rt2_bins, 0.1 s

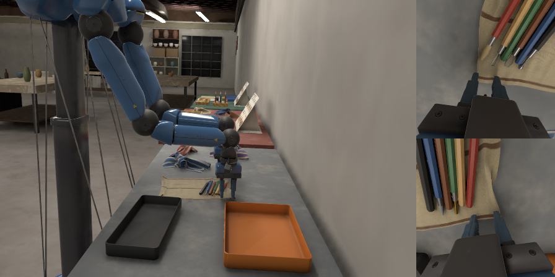R 544 -118 822, 0 0 -100, 99 14 0, 33. L 528 109 832, 0 0 -100, -99 -13 0, 30. Base. Camera 523 -1439 1342, -4 97 -22, 100 5 4

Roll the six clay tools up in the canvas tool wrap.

0 132 129 130 128 128 128 166 128 128 127 128 128 128 173 128 128 128
